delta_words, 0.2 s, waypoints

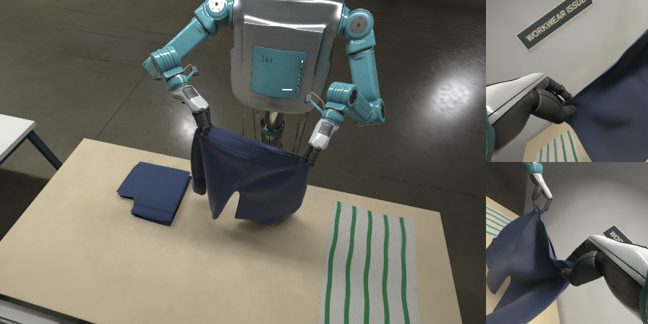R -116 604 577, 11 95 -30, 64 -30 -71, 0, tips 16 45 121, 16 58 125, 4 57 124. L 192 662 503, -27 94 -21, 31 29 91, 0, tips 18 -43 122, 25 -56 125, 4 -51 123. Base. Camera 1951, 0 80 60, 100 -1 0

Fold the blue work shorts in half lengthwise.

R left 6 near 1 tipnear 1 cw 2t502521489i503480491m500491496 L right 1 up 27 near 5 tipnear 3 ccw 2 tipright 4t501475488i495521490m501506497 B500500500
